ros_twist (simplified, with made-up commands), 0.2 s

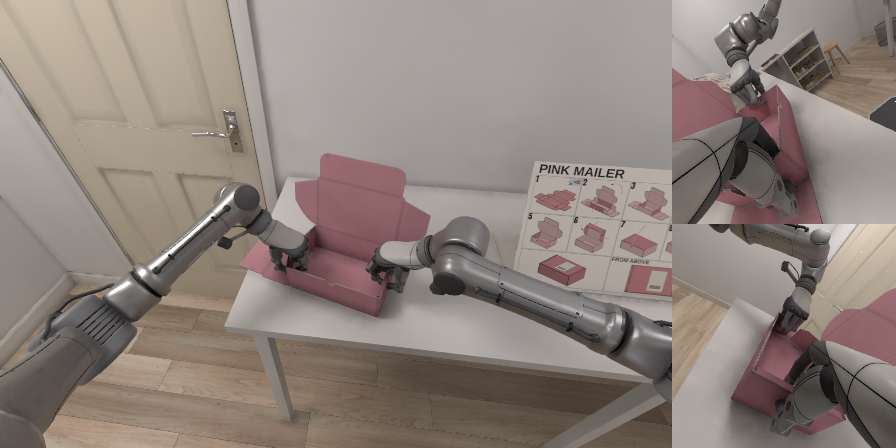R 598 -39 46, 4 10 -99, 40 91 11, 0, tips 17 36 123, 20 57 120, 7 49 65, -11 47 60. L 622 179 23, 0 -9 -100, 7 99 -9, 1, tips 16 -30 123, 22 -46 118, 7 -49 69, -11 -48 61. Base. Camera 135 10 645, 73 10 -67, 13 -99 0

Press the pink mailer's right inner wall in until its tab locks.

right_twist: {linear: {x: 0.000, y: 0.006, z: -0.017}, angular: {x: -0.46, y: 0.19, z: 0.02}}
right_gripper: {position: 0.000}
right_thumb: {thumb_x: 0.013, thumb_y: 0.005, thumb_z: -0.004}
right_index: {index_x: -0.002, index_y: 0.009, index_z: 0.015}
right_middle: {middle_x: 0.000, middle_y: 0.000, middle_z: 0.000}
right_ring: {ring_x: 0.000, ring_y: 0.000, ring_z: 0.000}
left_twist: {linear: {x: 0.000, y: 0.000, z: 0.000}, angular: {x: 0.00, y: 0.00, z: 0.00}}
left_gripper: {position: 0.000}
left_thumb: {thumb_x: -0.002, thumb_y: 0.016, thumb_z: 0.007}
left_index: {index_x: -0.003, index_y: -0.006, index_z: 0.006}
left_middle: {middle_x: 0.000, middle_y: 0.000, middle_z: 0.000}
left_ring: {ring_x: 0.000, ring_y: 0.000, ring_z: 0.000}
cmd_vel: {linear: {x: 0.000, y: 0.000}, angular: {z: 0.00}}
